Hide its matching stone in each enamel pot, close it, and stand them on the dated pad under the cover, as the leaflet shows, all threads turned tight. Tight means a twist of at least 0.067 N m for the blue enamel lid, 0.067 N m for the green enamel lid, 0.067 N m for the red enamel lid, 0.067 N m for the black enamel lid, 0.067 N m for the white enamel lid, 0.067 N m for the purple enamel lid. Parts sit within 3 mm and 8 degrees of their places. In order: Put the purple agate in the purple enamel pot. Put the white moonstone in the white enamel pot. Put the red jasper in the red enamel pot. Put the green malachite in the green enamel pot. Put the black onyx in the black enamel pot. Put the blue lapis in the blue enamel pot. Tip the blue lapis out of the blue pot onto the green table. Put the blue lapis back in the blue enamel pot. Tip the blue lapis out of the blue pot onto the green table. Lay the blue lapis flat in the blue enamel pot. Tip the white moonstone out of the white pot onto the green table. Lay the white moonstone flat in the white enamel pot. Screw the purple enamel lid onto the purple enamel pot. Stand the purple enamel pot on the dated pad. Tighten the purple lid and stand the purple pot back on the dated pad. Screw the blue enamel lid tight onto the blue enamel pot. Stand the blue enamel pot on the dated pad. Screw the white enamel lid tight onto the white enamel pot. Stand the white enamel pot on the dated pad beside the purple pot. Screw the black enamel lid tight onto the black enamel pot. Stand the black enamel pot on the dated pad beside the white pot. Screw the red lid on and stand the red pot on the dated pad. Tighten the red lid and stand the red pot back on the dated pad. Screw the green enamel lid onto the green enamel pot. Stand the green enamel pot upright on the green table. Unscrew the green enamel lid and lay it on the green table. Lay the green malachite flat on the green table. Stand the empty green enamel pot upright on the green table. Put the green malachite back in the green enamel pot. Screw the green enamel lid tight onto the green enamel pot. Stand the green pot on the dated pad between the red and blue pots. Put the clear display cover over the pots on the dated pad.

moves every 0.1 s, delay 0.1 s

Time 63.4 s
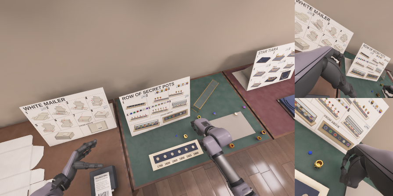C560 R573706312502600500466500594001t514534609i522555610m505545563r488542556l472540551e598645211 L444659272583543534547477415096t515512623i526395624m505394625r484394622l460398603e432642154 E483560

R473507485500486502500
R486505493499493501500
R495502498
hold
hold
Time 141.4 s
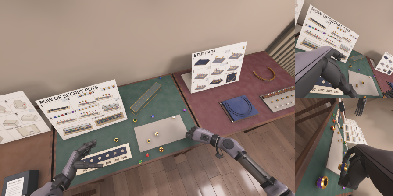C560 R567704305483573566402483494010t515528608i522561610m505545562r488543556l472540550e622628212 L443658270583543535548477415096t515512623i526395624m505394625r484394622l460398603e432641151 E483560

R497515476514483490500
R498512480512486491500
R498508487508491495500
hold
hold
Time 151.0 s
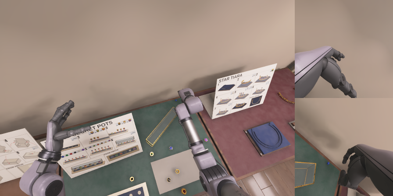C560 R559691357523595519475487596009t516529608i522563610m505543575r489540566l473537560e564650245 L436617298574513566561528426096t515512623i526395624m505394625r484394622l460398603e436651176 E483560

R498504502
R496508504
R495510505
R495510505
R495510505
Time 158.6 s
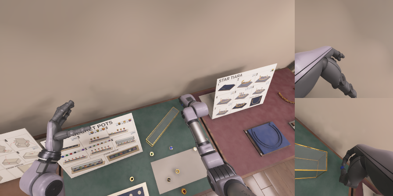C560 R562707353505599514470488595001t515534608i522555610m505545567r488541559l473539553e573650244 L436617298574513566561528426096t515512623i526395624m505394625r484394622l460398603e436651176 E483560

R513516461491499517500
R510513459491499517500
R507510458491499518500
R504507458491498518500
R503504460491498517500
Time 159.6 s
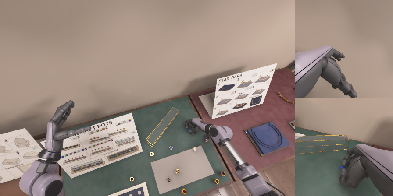C560 R565715313451586486469498595001t515534608i522555610m505545567r488541559l473539553e606642223 L436617298574513566561528426096t515512623i526395624m505394625r484394622l460398603e436651176 E483560

hold
hold
hold
hold
hold
hold
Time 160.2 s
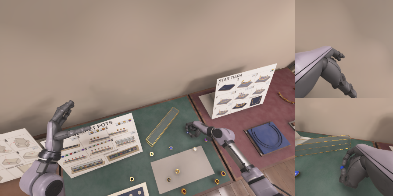C560 R565714309446582482469500595000t515534608i522555610m505545567r488541559l473539553e609640222 L436617298574513566561528426096t515512623i526395624m505394625r484394622l460398603e436651176 E483560

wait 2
R500504499
R500508499500500501500
R500509499
R500507500
R501506500
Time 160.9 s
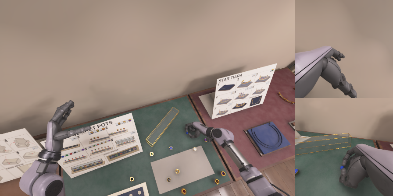C560 R565716309445582482469500595000t515534608i522554610m505545567r488541559l473539553e608641222 L436617298574513566561528426096t515512623i526395624m505394625r484394622l460398603e436651176 E483560

R500504500
R500503500
R500502500
hold
hold
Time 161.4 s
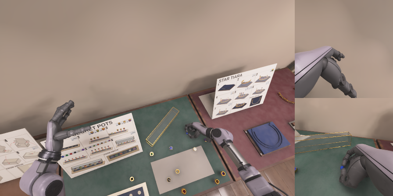C560 R565718309445582482469500595000t515534608i522554610m505545567r488541559l473539553e607641223 L436617298574513566561528426096t515512623i526395624m505394625r484394622l460398603e436651176 E483560

Rt501503499i500498499
Rt500501500i500499500
Rt500499500i500501500
hold
Rt500499500i500502500
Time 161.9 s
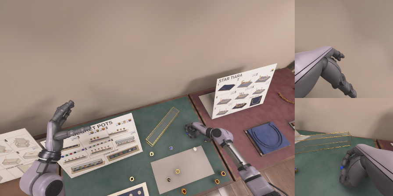C560 R565718309445582482469500595001t515534608i522555610m505545567r488541559l473539553e606641223 L436617298574513566561528426096t515512623i526395624m505394625r484394622l460398603e436651176 E483560

Rt500498500
Rt500495500i501506500m500499503r500499503l500499503
Rt500493501i501509500m500499505r500499505l500499504
Rt500495500m500500505r500499505l500499505
Rt500499500m500500504
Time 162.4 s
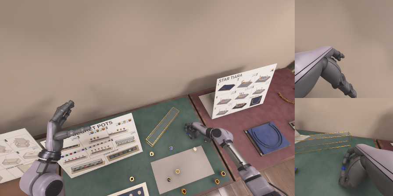C560 R565718309445582482469500595010t515528609i522563610m505543570r489540563l473538556e606641223 L436617298574513566561528426096t515512623i526395624m505394625r484394622l460398603e436651176 E483560

Rm500500503r500500502l500500502
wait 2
R501498501
R503494501
R506487502
R508481502
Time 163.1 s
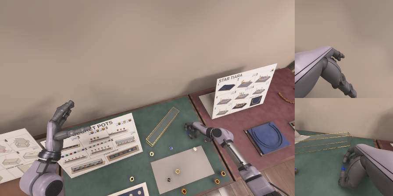C560 R565717309445582482469500595011t515528608i523565610m505544574r489540566l473538559e607641223 L436617298574513566561528426096t515512623i526395624m505394625r484394622l460398603e436651176 E483560

R508474503
R507471503
R506472502
R504476501
R502486500
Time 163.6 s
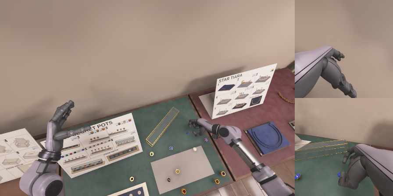C560 R569705310446582483469500595011t515528608i523565610m505544574r489540566l473538559e617634222 L436617298574513566561528426096t515512623i526395624m505394625r484394622l460398603e436651176 E483560

R500495500
hold
hold
hold
R499504500502500495500
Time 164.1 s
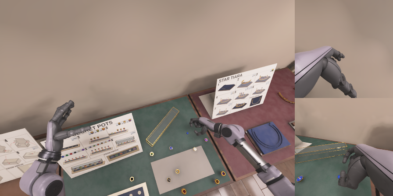C560 R569701310445582482469500595011t515528608i523565610m505544574r489540566l473538559e620631222 L436617298574513566561528426096t515512623i526395624m505394625r484394622l460398603e436651176 E483560

R496509499504500488500
R493513497506501481500
R491515497507501476500
R491516497508501474500
R491516498509502474500
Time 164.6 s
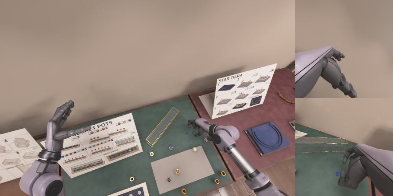C560 R568706310466594489469500595011t515528608i523565610m505544574r489540566l473538559e609639216 L436617298574513566561528426096t515512623i526395624m505394625r484394622l460398603e436651176 E483560

R492513498508501478500
R493511497505501483500
R496507499503500490500
hold
hold
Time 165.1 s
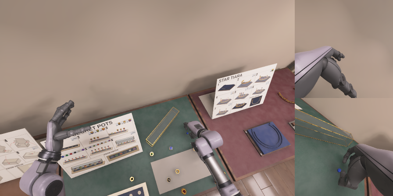C560 R566713309499600500471500596011t515528608i523565610m505544574r489540566l473538559e587649208 L436617298574513566561528426096t515512623i526395624m505394625r484394622l460398603e437651176 E483560

hold
hold
hold
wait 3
R501504500
R501509500
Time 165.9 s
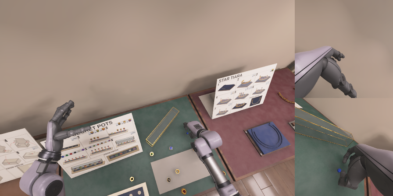C560 R566713309500600500471500596011t515528608i523565610m505544574r489540566l473538559e587649208 L436617298574513566561528426096t515512623i526395624m505394625r484394622l460398603e436651176 E483560

R501511500
R500511500
R500509500
R500507500
R500505500
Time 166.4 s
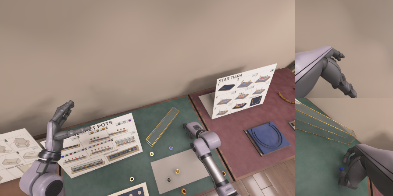C560 R566718309500600500471500596011t515528608i523565610m505544574r489540566l473538559e585650209 L436617298574513566561528426096t515512623i526395624m505394625r484394622l460398603e436651176 E483560

R500505500
hold
hold
R500499499t500501500i500499500
R500497499t500505500i499495500
hold
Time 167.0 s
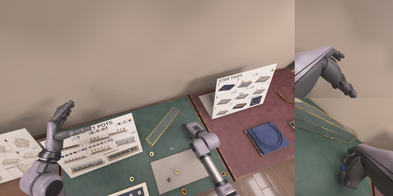C560 R566719309500600500471500596011t515528608i523565609m505544574r489540566l473538559e585650209 L436617298574513566561528426096t515512623i526395624m505394625r484394622l460398603e436651176 E483560

Ri499495500
Rt500502500i499495500
Rt500502500i499495500
Rt500502500i499495500
Rt500503500i499495500
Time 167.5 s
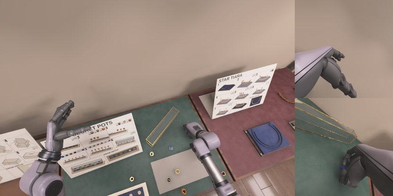C560 R566718309500600500471500596001t515533608i522556610m505544574r489540566l473538559e585650209 L436617298574513566561528426096t515512623i526395624m505394625r484394622l460398603e436651176 E483560

Rt500500499i500499499
Rt501503498i500497497m500500498r500500499l500500499
Rm500500497r500500497l500500497
Rt501505498i500496498m500500497
Rt501506498i500495498m500500497r500500497l500500498
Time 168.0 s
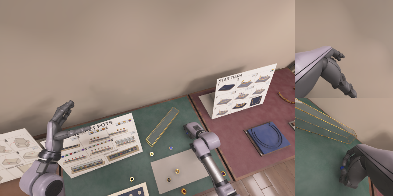C560 R566718309500600500471500596000t515534608i522555609m505544572r489540564l473538558e585650209 L436617298574513566561528426096t515512623i526395624m505394625r484394622l460398603e436651176 E483560

Ri500494498m500500497r500500497l500500498
Rt501507498i500494497m500500497l500500498
R500500500m500500497r500500497l500500498
R500495500
R501489499t501507497m500500497r500501497l500501498
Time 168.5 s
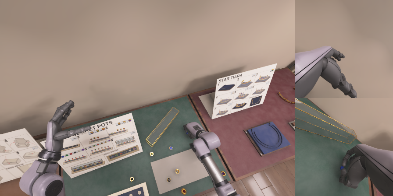C560 R566718309500600500471500596000t515534608i522554610m505544567r489540559l473538554e585650209 L436617298574513566561528426096t515512623i526395624m505394625r484394622l460398603e436651176 E483560

R504482494
R508478487
R516477475m500501498r500501499l500501499
R522480464500501500500
R526482458
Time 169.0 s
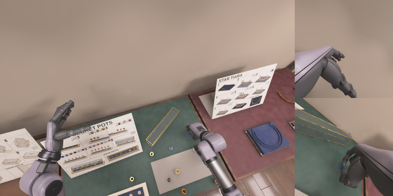C560 R569709304500600500471500596000t515534609i522554610m505544564r488541557l473539552e593646203 L436617298574513566561528426096t515512623i526395624m505394625r484394622l460398603e436651176 E483560

R524485460
R519490468r500501499l500501499
R514495477
R507498488
R503499496
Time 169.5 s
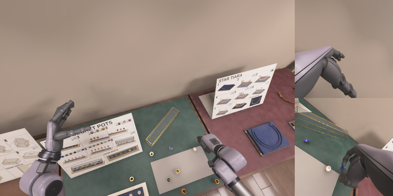C560 R580703286500600500471500596001t515534609i522554610m505545563r488543556l472540551e612630189 L436617298574513566561528426096t515512623i526395624m505394625r484394622l460398603e436651176 E483560

R500500500
hold
hold
hold
B496500500
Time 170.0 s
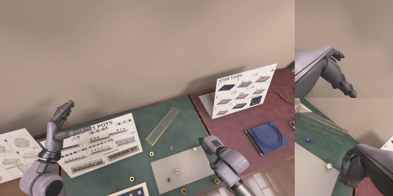C560 R581702285500600500471500596001t515534609i522554610m505545563r488543555l472541551e613629188 L436617298574513566561528426096t515512623i526395624m505394625r484394622l460398603e436651176 E483560

B485500500
B470499500
B456499500
B446498500
B439498500
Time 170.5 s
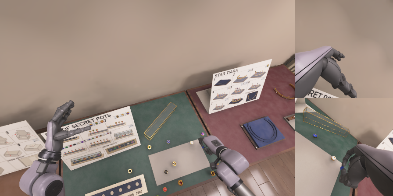C560 R579703285500600500471500596001t515534609i522554610m505545563r488543555l472541551e611630191 L434617297574513567562528426096t515512623i526395624m505394625r484394622l460398603e434652177 E483560

B439498500
B442499500
B453499500
B466499500
B481499500
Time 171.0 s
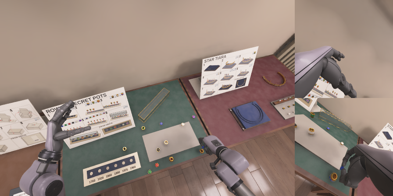C561 R581705280500600500471500596001t515534609i522554610m505545563r488543555l472541551e613631185 L436619294574513566562528426096t515512623i526395624m505394625r484394622l460398603e437653172 E483560

hold
hold
hold
hold
hold
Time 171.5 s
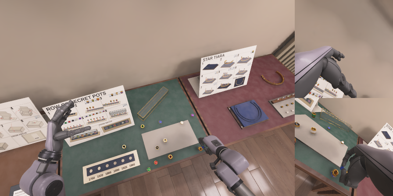C560 R581704288500600500470500595001t515534609i522554610m505545563r488543555l472541551e615630192 L436618299573513567563528427096t515512623i526395624m505394625r484394622l460398603e439652176 E483560

hold
hold
R500506499
R500513499
R499516499
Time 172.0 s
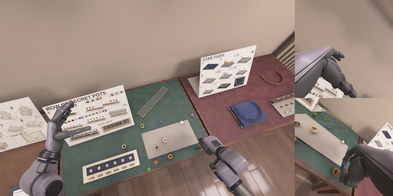C560 R581705288500600500470500595001t515534609i522554610m505545563r488543555l472541551e614631192 L436618299573513567563528427096t515512623i526395624m505394625r484394622l460398603e438652176 E483560

R499515499
R500510499
hold
hold
hold
hold
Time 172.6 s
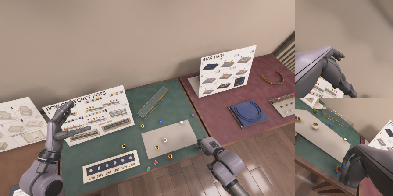C560 R581710287500600500470500595001t515534609i522554610m505545563r488543555l472541551e610634191 L436618299573513567563528427096t515512623i526395624m505394625r484394622l460398603e438652176 E483560

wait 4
R500503501
R500506501
R500507501
R500506500499500499500
R500505500
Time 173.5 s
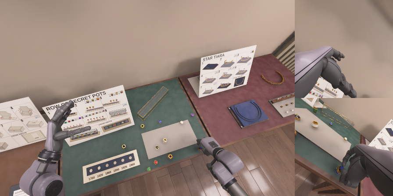C560 R581712288500600500470500595001t515534609i522554610m505545563r488543555l472541551e609635192 L436618299573513567563528427096t515512623i526395624m505394625r484394622l460398603e438652176 E483560

R500504500500500500500
R500503500
hold
hold
Rt502508496
hold
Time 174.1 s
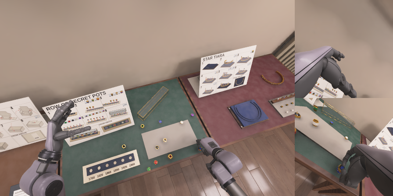C560 R581714288500600500470500595001t515534609i522554610m505545563r488543555l472541551e608636192 L436618299573513567563528427096t515512623i526395624m505394625r484394622l460398603e438652176 E483560

hold
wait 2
Rt501506497i499495497
Rt501502499i500498499
Rt500499500i500501500
hold
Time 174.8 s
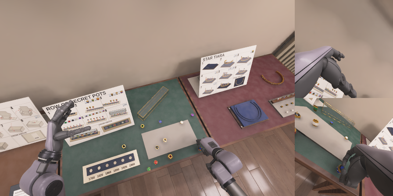C560 R581714288500600500470500595001t515534608i522555610m505545563r488543555l472541551e608636192 L436618299573513567563528427096t515512623i526395624m505394625r484394622l460398603e438652176 E483560

Rt500498500i500502500
Rt500496500i501505500m500499504r500499504l500499503
Rt500494500i501508500m500498507r500499505l501497505
Rt500494500i501508500m500498507r500499506l501498506
Rt500497500m500500506r500499505l500499505
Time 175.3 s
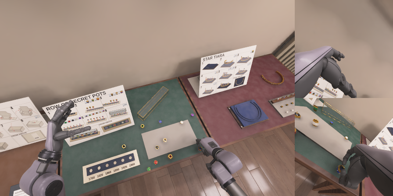C560 R581714288500600500470500595007t515530608i522560610m505543567r488542559l473539554e608636192 L436618299573513567563528427096t515512623i526395624m505394625r484394622l460398603e438652176 E483560

Rt501500500m500501504r500499505
Rt500501500m500501503r500499504l500500502
hold
hold
hold
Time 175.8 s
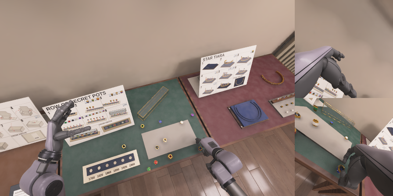C560 R581714288500600500470500595011t515528608i523565610m505544574r489540566l473538559e608636192 L436618299573513567563528427096t515512623i526395624m505394625r484394622l460398603e438652176 E483560

hold
R500500501
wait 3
R499494500
R499487502
R499481509
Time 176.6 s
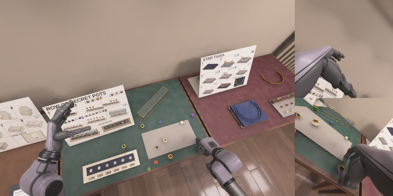C560 R581713288500600500470500595011t515528608i523565610m505544574r489540566l473538559e608636192 L436618299573513567563528427096t515512623i526395624m505394625r484394622l460398603e438652176 E483560

R497477517
R495475525
R495477527
R496483524
R496488519
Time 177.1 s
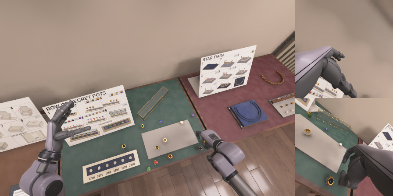C560 R579702297500600500470500595011t515528608i523565610m505544574r489540566l473538559e613635199 L436618299573513567563528427096t515512623i526395624m505394625r484394622l460398603e438652176 E483560

R498495511
hold
R500500500
hold
hold
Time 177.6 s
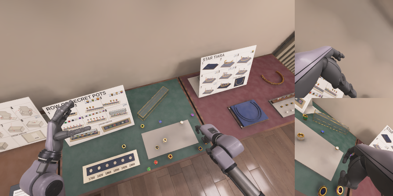C560 R578699302500600500470500595011t515528608i523565610m505544574r489540566l473538559e613637203 L436618299573513567563528427096t515512623i526395624m505394625r484394622l460398603e438652176 E483560

hold
R500495500
R500490500
R500488500
R500488500
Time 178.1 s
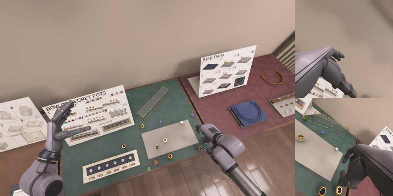C560 R578697302500600500470500595011t515528608i523565610m505544574r489540566l473538559e614636204 L436618299573513567562528427096t515512623i526395624m505394625r484394622l460398603e438652176 E483560

R500492500
hold
hold
hold
B501503500
B504510500
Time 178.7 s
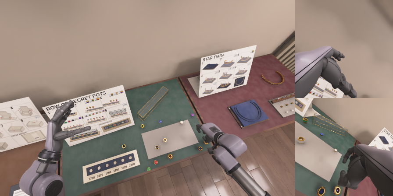C560 R578694302500600500470500595011t515528608i523565610m505544574r489540566l473538559e616634204 L436618299573513567563528427096t515512623i526395624m505394625r484394622l460398603e438652176 E483560

B507522500
B511535500
B514545500
B517553500
B519559500
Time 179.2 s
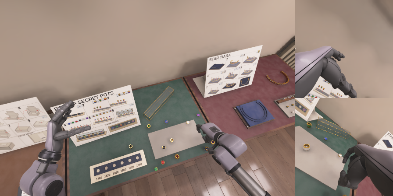C560 R571692298500600500472500596011t515528608i523565610m505544574r489540566l473538559e604632199 L429616297574513566561528426096t515512623i526395624m505394625r484394622l460398603e426650175 E483560

B521564500
B521567500
B521566500
B520562500
B518556500
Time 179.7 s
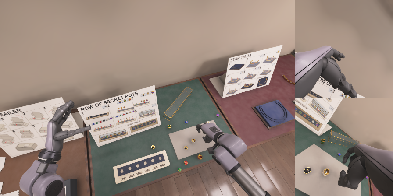C561 R572694299500600500471500596011t515528608i523565610m505544574r489540566l473538559e610634201 L430618297573513567562528427096t515512623i526395624m505394625r484394622l460398603e432652174 E483560

B516549500
B513540500
B509528500
B505517500
hold
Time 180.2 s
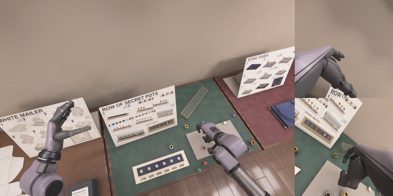C560 R577694298500600500471500596011t515528608i523565610m505544574r489540566l473538559e615634200 L436618297574513567562528426096t515512623i526395624m505394625r484394622l460398603e437652174 E483560

hold
hold
hold
hold
hold
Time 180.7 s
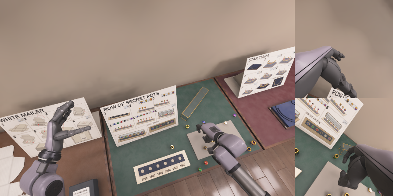C560 R579694298500600500471500596011t515528608i523565610m505544574r489540566l473538559e616634200 L437618296573513567562528427096t515512623i526395624m505394625r484394622l460398603e438652174 E483560

hold
R510503502502502495500t500497500i500503500
R520506504504505489500t500495500i500505500
R529508504506507484500
R532509504508507480500
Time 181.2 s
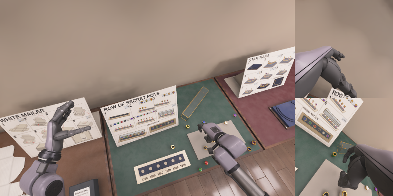C560 R582694302507600502473500596015t515525608i523568610m505544574r489540566l473538559e614634202 L436617298573513567562528427096t515512623i526395624m505394625r484394622l460398603e437651175 E483560

R533510501508506476500
R531511497508506473500
R525512493508504471500
R516513491507501471500
R505515488505497471500
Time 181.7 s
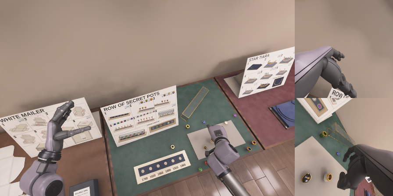C560 R599699302547587513482496598019t515523608i523570610m505544574r489540566l473538559e603639196 L436617298573513567562528427096t515512623i526395624m505394625r484394622l460398603e437651175 E483560

R496517488504494474500
R488519487502493477500
R485516489501493481500
R488510494500495489500
hold
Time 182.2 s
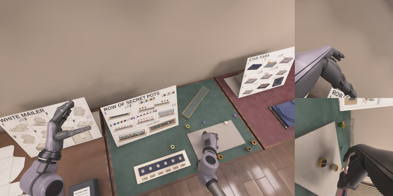C560 R598706296578558523472499596019t515523608i523570610m505544574r489540566l473538559e587645191 L435617298573513567562528427096t515512623i526395624m505394625r484394622l460398603e438651175 E483560

hold
hold
hold
hold
hold
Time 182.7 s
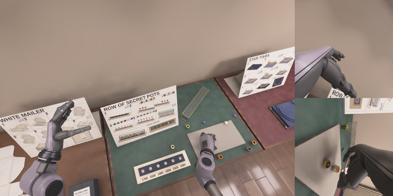C560 R597707296579556524470500596019t515523608i523570610m505544574r489540566l473538559e586645191 L436617298573513567562528427096t515512623i526395624m505394625r484394622l460398603e437651175 E483560

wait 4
R501500500
hold
hold
hold
R503504501501499499500
R507508502
